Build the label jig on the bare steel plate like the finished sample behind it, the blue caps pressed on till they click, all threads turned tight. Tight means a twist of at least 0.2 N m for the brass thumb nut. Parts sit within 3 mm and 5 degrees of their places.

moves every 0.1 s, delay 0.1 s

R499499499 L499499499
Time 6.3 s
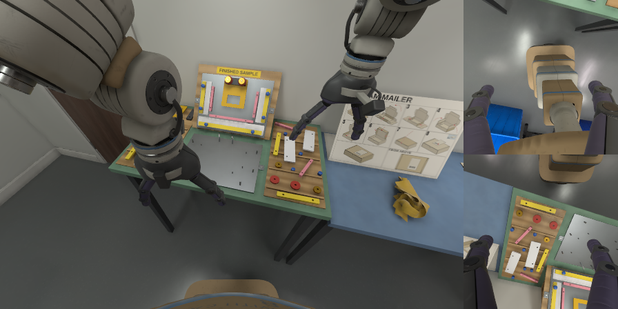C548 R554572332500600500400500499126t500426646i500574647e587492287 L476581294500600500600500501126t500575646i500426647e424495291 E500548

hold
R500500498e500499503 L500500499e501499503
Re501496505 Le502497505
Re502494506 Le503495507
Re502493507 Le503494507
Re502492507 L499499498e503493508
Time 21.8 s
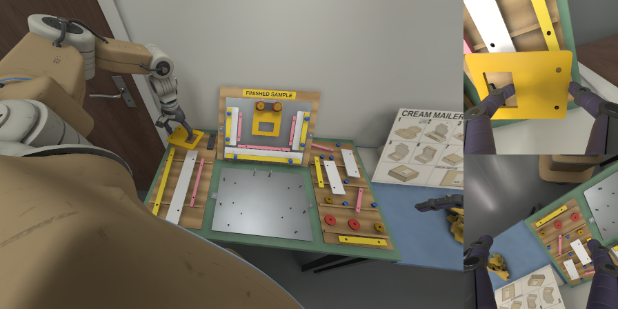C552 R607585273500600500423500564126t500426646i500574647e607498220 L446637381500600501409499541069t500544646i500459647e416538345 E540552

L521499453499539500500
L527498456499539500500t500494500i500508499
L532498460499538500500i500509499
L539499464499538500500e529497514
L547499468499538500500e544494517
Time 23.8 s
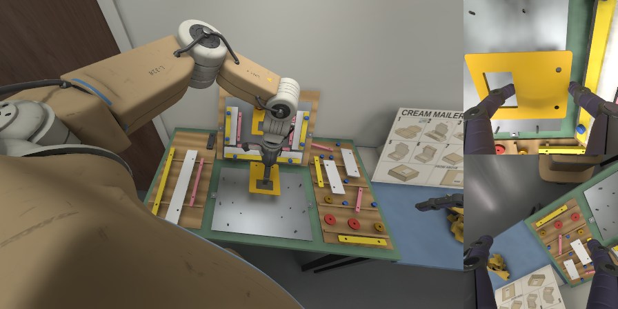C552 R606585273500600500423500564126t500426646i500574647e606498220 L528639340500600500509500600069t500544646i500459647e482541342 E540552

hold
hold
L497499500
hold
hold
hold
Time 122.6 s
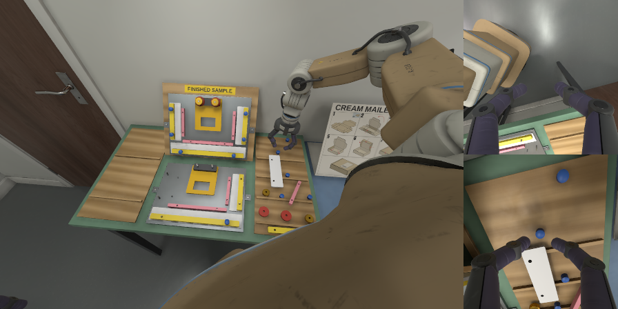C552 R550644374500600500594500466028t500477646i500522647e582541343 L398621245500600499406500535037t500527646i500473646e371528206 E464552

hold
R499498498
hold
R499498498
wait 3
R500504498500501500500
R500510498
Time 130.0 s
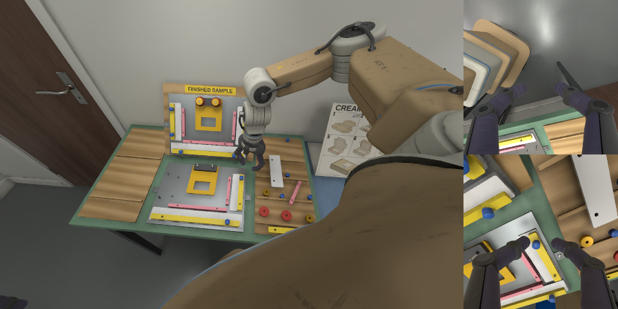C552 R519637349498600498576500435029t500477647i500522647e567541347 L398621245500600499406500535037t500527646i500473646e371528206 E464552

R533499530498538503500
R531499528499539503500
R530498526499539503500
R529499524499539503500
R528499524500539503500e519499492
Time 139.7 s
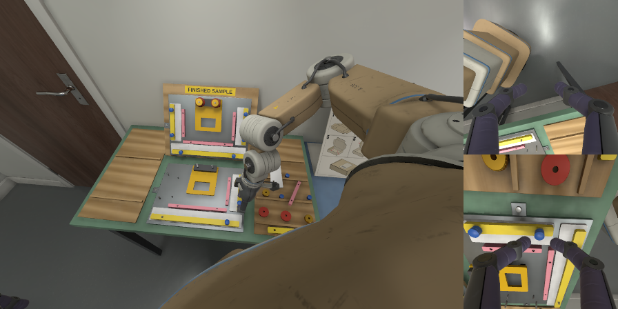C552 R507644314485599501492500400025t500479646i500521646e556556346 L398621245499600499406500535037t500527646i500473646e371528207 E464552

R499495500500500487500e459481499
R500497499500500492500
R501498499
hold
hold
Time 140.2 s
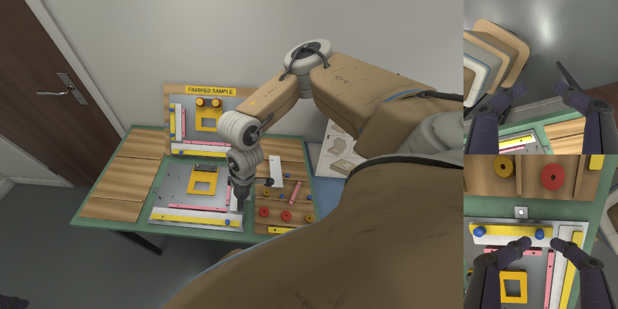C552 R507642314500600500491500400025t500479646i500521647e542549346 L398622245500600499406500535037t500527646i500473646e371528207 E464552

Rt500505500i500495500
hold
Rt500505500i500494500
Rt500505500i500494500
Rt500505500i500494500
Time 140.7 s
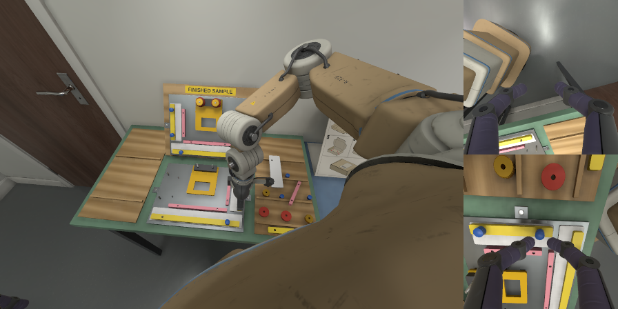C552 R507642314500600500492500400014t500484646i500516647e542549346 L398621245500600499406500535037t500527646i500473646e371528207 E464552

Rt500505500i500494500
Rt500505500i500494500
Rt500505500i500494500
Rt500505500i500494500
R501501500t500504498i500494497
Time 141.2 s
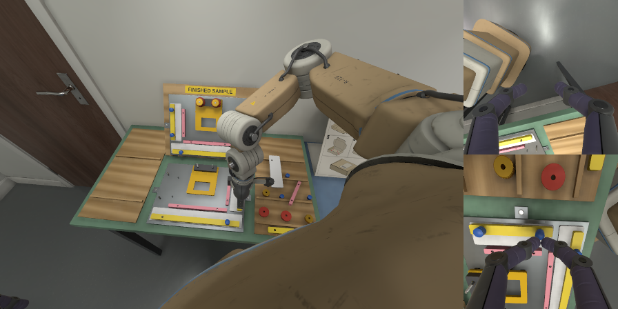C552 R507642314500600500492500400000t500492646i500507647e542549346 L398621245500600499406500535037t500527646i500473646e371528207 E464552

R500503501t500513494i500481490
Rt500508497i500489495
R501500499t500504499i500494498
R501499499t500503499i500495498
Rt500503498
R501500499t500503498
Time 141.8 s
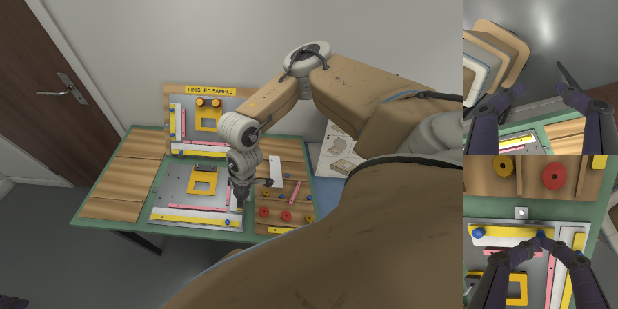C552 R507644315500600500492500400000t500493646i500506647e542550346 L398621245500600499406500535037t500527646i500473646e371528207 E464552

R501504499t500503498
R501509499i500495498
R501510500
R501509500t500503499
R501509501t500505498i500492497
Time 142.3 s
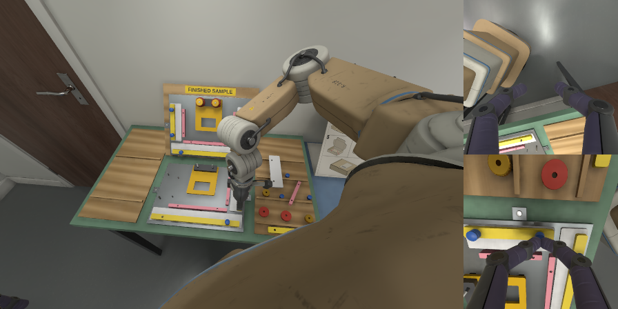C552 R507647315500600500492500400000t500493646i500506646e542552346 L398622245500600500406500535037t500527646i500473646e371528207 E464552

R501510501
R501511501t500506498i500491497
hold
R501512501t500505498
R501511501t500506499i500490498
R501505500
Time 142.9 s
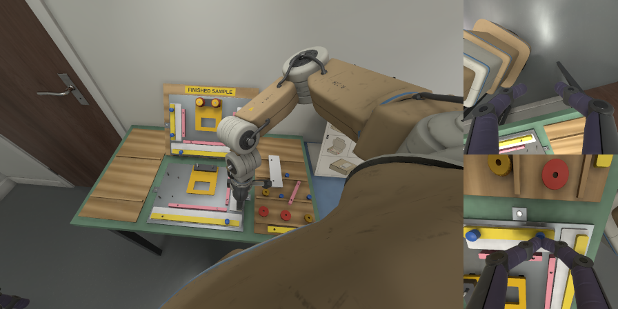C552 R506647316500600500492500400000t500494645i500507645e542553346 L398622246500600499406500535037t500527646i500473646e371528208 E464552

R501499500
R501494500
R501489500
R500487496t500506497i500490496
R497488490t500507497i500489495
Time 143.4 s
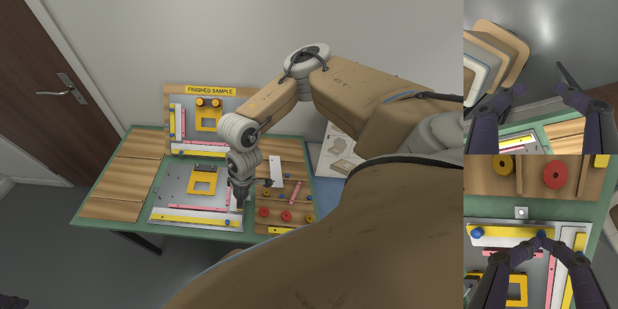C552 R507644315500600500491500400000t500494646i500506647e542551346 L398621245500600499406500535037t500527646i500473646e371528206 E464552

R490492481t500508496i500488494e473489495
R484497474t500509496i500486494e462492490
R481500470i500485493e460499486
R482501470t500510495i500484492e465504485
R487503477t500504498i500493497e475507487
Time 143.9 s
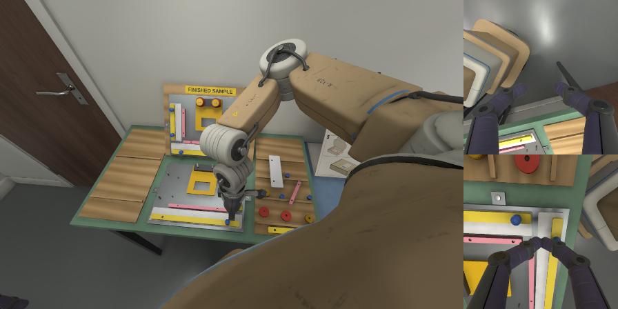C552 R500642304500600500492500400000t500494646i500506647e529548342 L398622245500600499406500535037t500527646i500473646e371528207 E464552

R492505485t500503498i500495497
R497508494t500502498
R500511498
R502511500i500495498
R502509500
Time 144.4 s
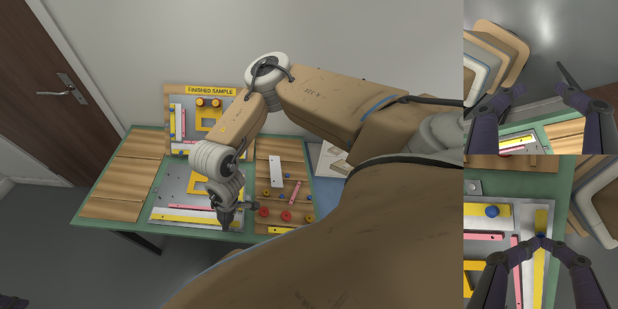C552 R496646298500600500492500400000t500493646i500506646e521552338 L398622245500600499406500535037t500527646i500473646e371528207 E464552

R502509501t500506498i500492498
R502511501
Ri500492498
R502512501i500491498
Rt500506498
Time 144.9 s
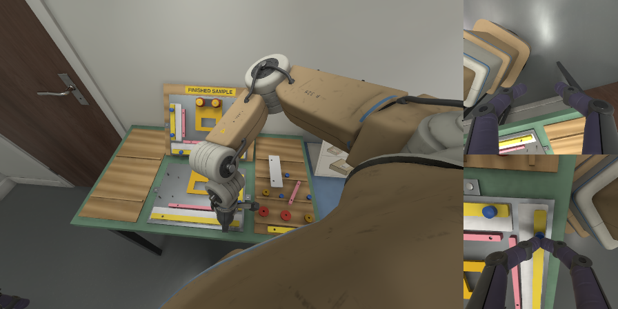C552 R496647299500600500492500400000t500493645i500506645e521553339 L398622246500600499406500535037t500527646i500473646e371528208 E464552

R501499500
hold
Rt500507498
hold
R502501500
